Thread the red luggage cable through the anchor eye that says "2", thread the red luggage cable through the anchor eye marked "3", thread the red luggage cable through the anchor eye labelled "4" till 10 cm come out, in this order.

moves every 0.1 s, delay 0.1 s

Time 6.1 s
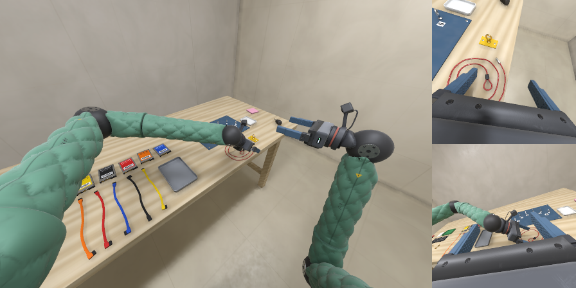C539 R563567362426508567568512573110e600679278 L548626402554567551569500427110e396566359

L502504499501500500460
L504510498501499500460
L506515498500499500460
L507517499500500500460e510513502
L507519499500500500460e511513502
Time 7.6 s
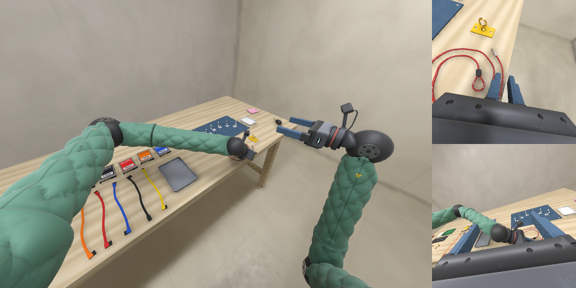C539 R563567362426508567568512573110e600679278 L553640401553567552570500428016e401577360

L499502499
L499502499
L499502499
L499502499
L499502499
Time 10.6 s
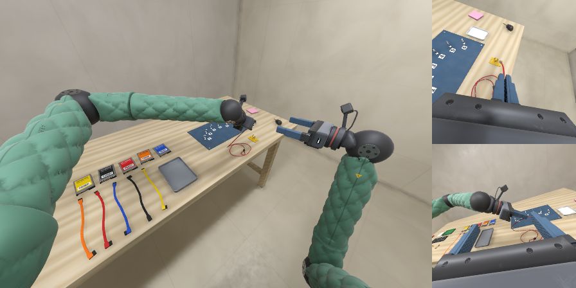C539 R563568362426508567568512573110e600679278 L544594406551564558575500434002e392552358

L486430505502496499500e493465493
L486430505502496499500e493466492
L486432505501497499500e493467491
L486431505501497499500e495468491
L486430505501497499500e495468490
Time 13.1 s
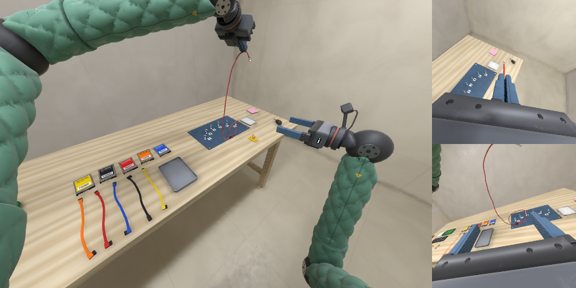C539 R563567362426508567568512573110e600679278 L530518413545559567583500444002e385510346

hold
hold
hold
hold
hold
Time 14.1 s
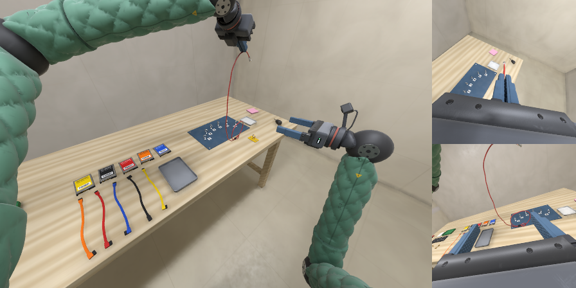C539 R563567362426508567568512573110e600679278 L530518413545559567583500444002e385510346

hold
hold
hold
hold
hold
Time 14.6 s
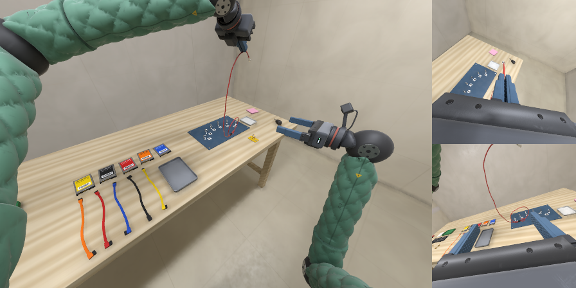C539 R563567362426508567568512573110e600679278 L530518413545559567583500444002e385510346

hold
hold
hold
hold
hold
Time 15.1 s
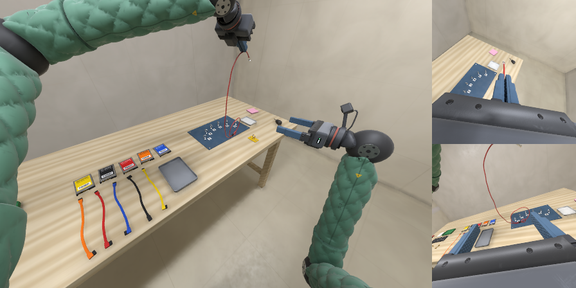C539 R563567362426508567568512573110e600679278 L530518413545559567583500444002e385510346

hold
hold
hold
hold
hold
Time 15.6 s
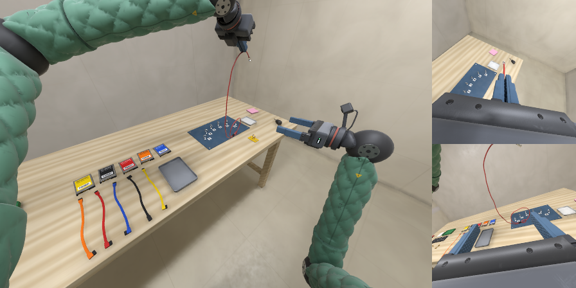C539 R563567362426508567568512573110e600679278 L530518413545559567583500444002e385510346

hold
L496497500
L493497502
L487496505500499499500
L481495509
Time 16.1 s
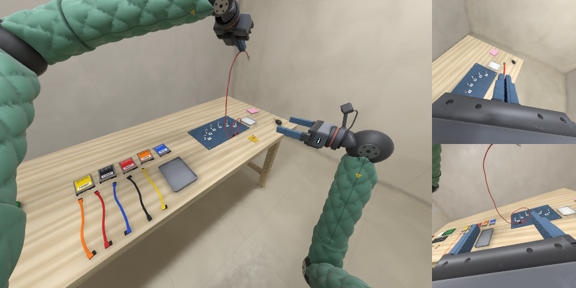C539 R563567362426508567568512573110e600679278 L528517414545559567583500444002e384511346

L473494513500498500500
L468493516e484505493
L462491519500497500500
L458490521500497500500
L455491524500497500500
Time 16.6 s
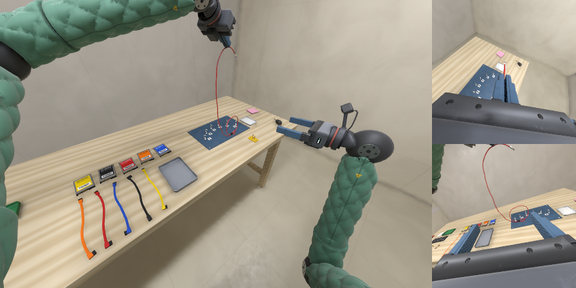C539 R563567362426508567568512573110e600679278 L512514422542559569585500448002e376512342

L456491524500497500500
L456491524500496500500e483507491
L456493523e484506491
L456495523500498500500
L455498523500498500500
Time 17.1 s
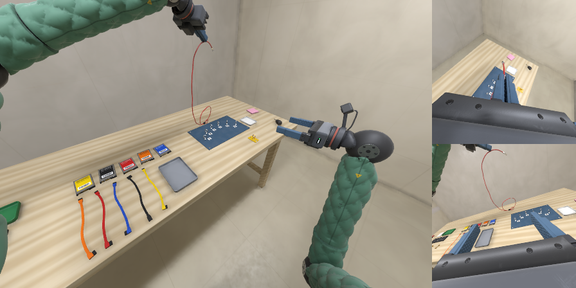C539 R563568362426508567568512573110e600679278 L489511435539559571588500452002e365516336

L455500523501498500500
L457502522501498500500
L456503523e488512494
L457503522500499500500e490511495
L457504521e491511496
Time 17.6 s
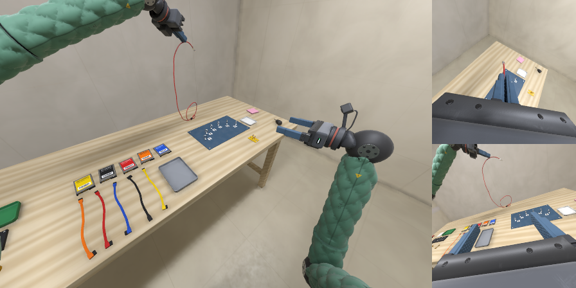C539 R563567362426509567568512573110e601679278 L466513448537559572589500454002e356522331

L459507521500499500500
L462517520
L469529517
L484543510
L497552503e495523501
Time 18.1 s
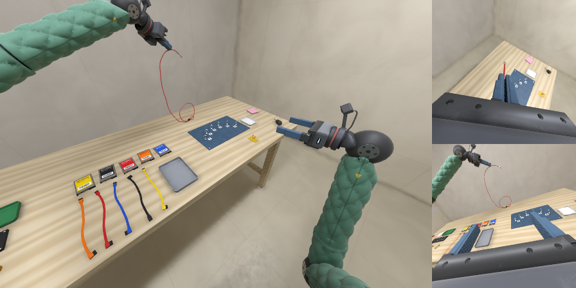C539 R563568362426509567568512573110e601679278 L447523458537559572589499455002e350529327

L507558498e496523501
L510557495
L511557495500501501500
L510559495
L511558496500501500500e501526505
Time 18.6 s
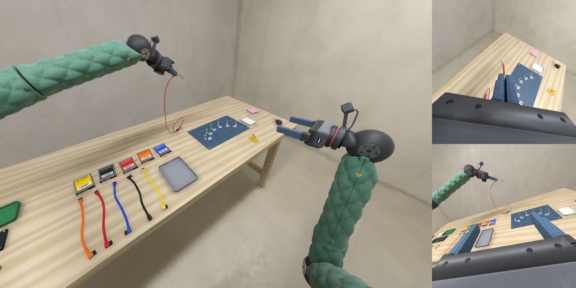C539 R563567362426509567568512573110e601678279 L450553458536559572589500455002e346541326

L511558496e502525505
L511557495500501500500e503524505
L510558494500501500500e504527506
Re500501503 L512555493500503500500e504525505
L513549490500504500500e504522504
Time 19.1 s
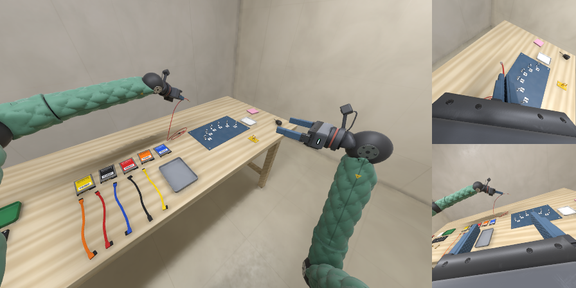C539 R563568362426508567568512573110e600680277 L455585456538559571589500454002e345555326

L513545487500505500500e503521503
L514536486500506500500
L515535483500508500500
L516532481500510500500
L516530479500511500500
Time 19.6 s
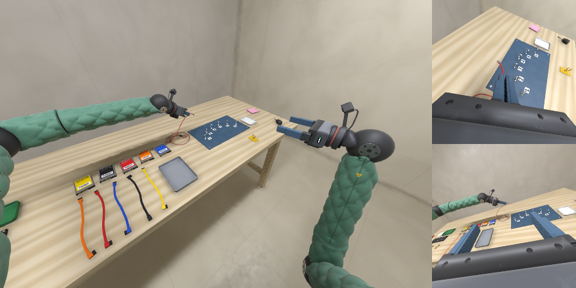C539 R563567362426509567568512573110e601678279 L462606449545559567583500444002e345562326

L518529477500511500500e502510501
L518528476500511500500e503508502
L518527475500512500500e503508502
L516524478500511500500e504509503
L514521481500509500500e505508504
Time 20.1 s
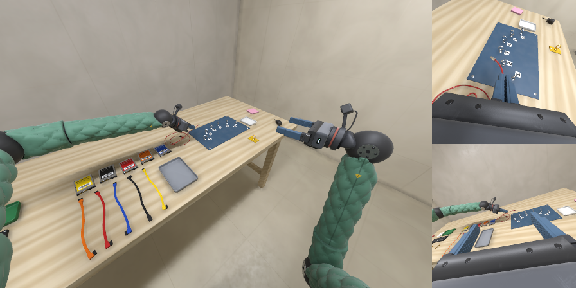C539 R563568362426508567568512573110e601679278 L470622438558559556570500428002e344568325

L510514486500507500500e504504504
L507508490500505500500
L505503494
L504500497500501500500
hold
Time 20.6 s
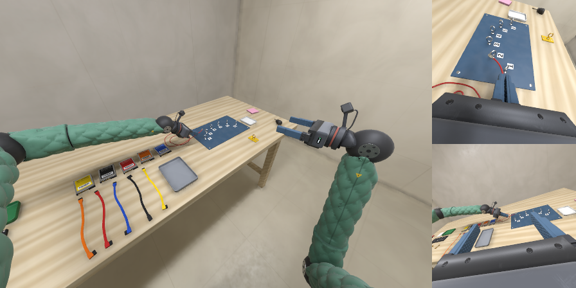C539 R563567362426509567568512573110e601679279 L474628433563559551563500422002e345569325

hold
hold
hold
hold
L502498498
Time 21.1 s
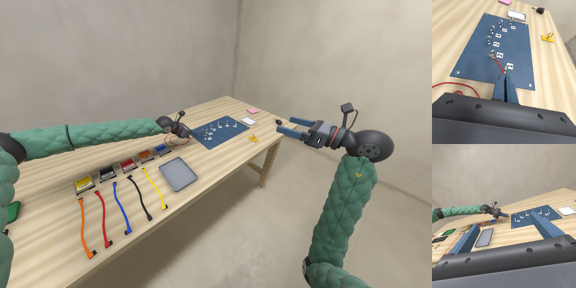C539 R563567362426509567568512573110e601679279 L474628433563559551563500422002e345570325

hold
L502498499
hold
hold
hold
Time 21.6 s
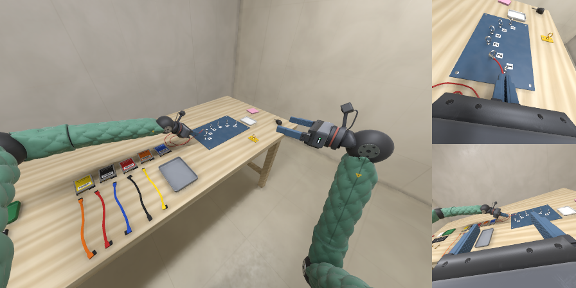C539 R563567362426509567568512573110e601679279 L475628433563559551563500422002e345570325

L504503501500505500500
L505507503500510500500
L505508504500511500500
L505506502500509500500
L504502501e507507506
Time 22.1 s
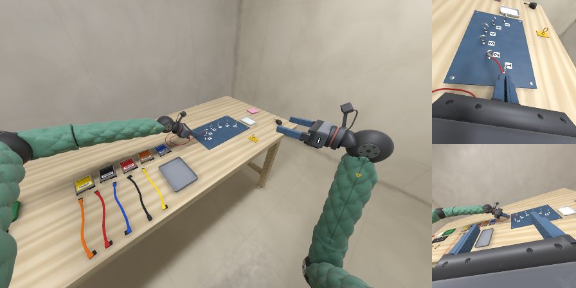C539 R563567362426509567568512573110e601679279 L476631434569559543553500415002e347570327

L502499500501502500500
hold
hold
L501499499
hold
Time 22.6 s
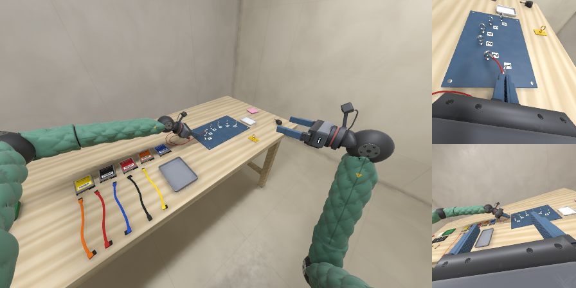C539 R563567362426509567568512573110e601678279 L477631435570558541550500414002e348571328

hold
hold
L501501500500501500500
L501504502500503500500
L502504504500502500500
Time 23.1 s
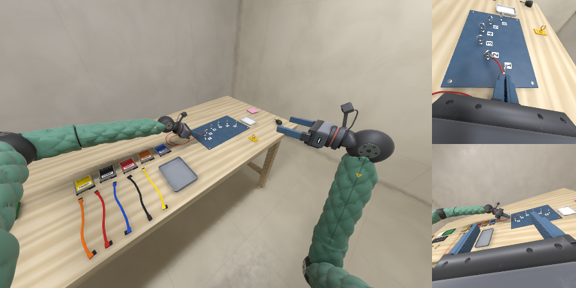C539 R563567362426508567568512573110e601678279 L477632435570559540549500413002e348572328

L503502507500500500500
L505501509500498500500
L506501511500496500500
L507502514500495500500
L508502516500494501500
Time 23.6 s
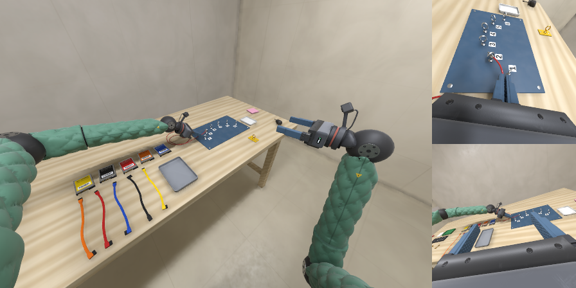C539 R563567362426509567568512573110e601678279 L478634440570558542552499414002e351574331

L509503517501493501500
L509501518501493500500
L510501516500493500500e519497516
L510499515500494500500e519495516
L510498514501494500500e519498515
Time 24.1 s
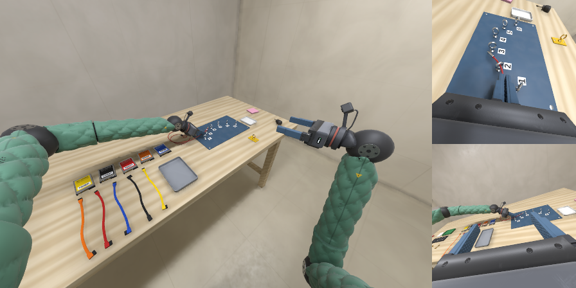C539 R563567362426509567568512573110e601679278 L483636450564559549561500421002e358571337

L509500511500495500540e516501512
L506498506500497500540e511501508
L502498501500499500540e507503505
L500497499501500500520e504504502
L500498498
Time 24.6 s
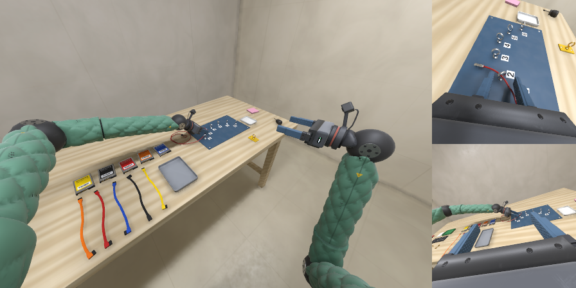C539 R563567362426509567568512573110e601678279 L485636454562559553565499424044e363569341

hold
L501498498
L501493499
L501488499499498501490
L501487500498492501500e505505503
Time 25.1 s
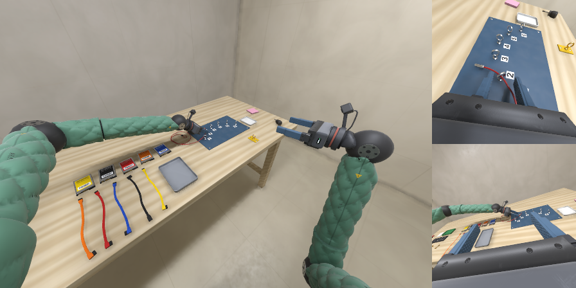C539 R563568362426508567568512573110e601679278 L485635454562558553565500424044e363570341

L502488502497485501500
L502492504497479502500
L502495506497476502500
L501498507496473502500e520519511
L501499506496473501500e523515513
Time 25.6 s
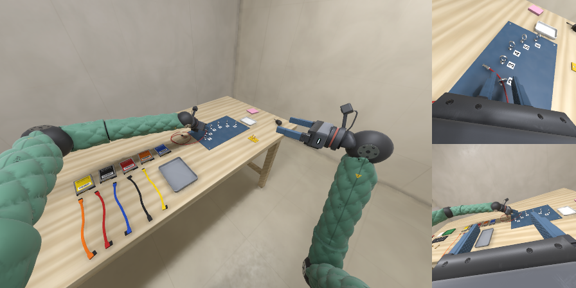C539 R563568362426508567568512573110e600679278 L485632456541563566586498449034e365575342

L501498505496473502500e528511516
L500499504496473502500e530507517
L501498503496473502500
L501499503496474502500
L501499501496479502500
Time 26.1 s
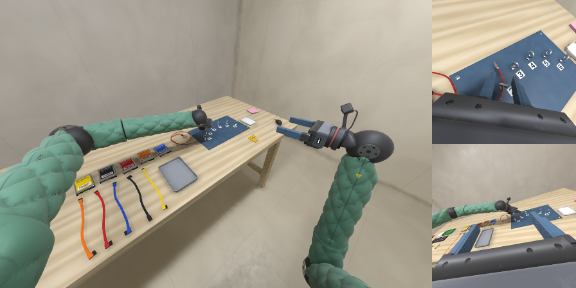C539 R563567362426508567568512573110e600679278 L486632459506569572600498494034e376579349

L500499501497485502500
L499498500499492501500
L500498499500496500500
hold
hold
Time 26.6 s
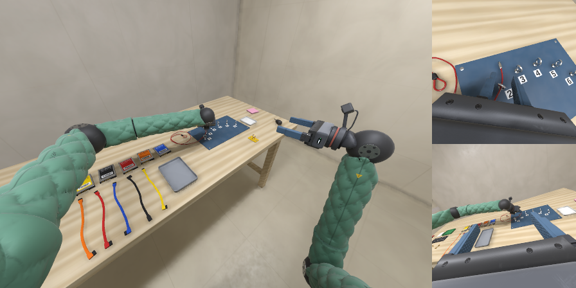C539 R563567362426508567568512573110e600679278 L486632460491572569599499514034e385580353

hold
L500499499
hold
L499499499
hold
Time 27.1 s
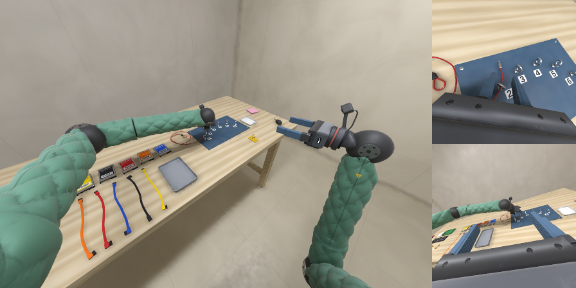C539 R563567362426508567568512573110e600679278 L486632460491572569599500514034e385580353

hold
L498503502500498500500
L497507505500496500500
L497511508500495500500
L497512509500494500500
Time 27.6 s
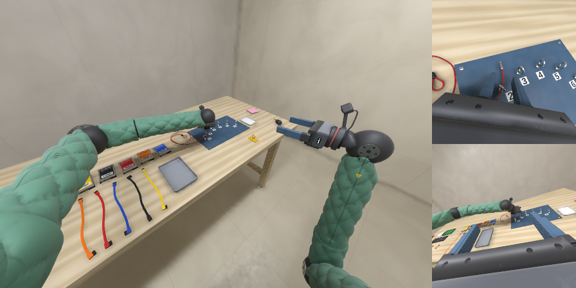C539 R563567362426508567568512573110e600679278 L485634461488572569598499517034e386581353

L497511508500494500500
L497509506500495500500
hold
hold
L500498499
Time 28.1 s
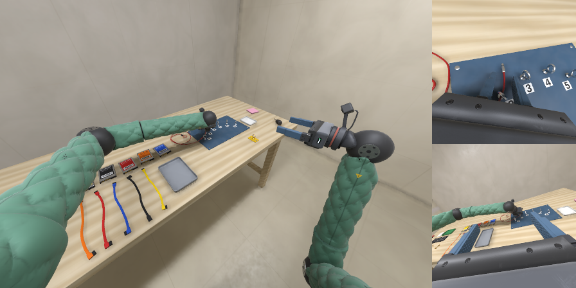C539 R563567362426508567568512573110e600679278 L484640465483572567597500525034e391584355

L500499499500500500466
hold
hold
hold
hold
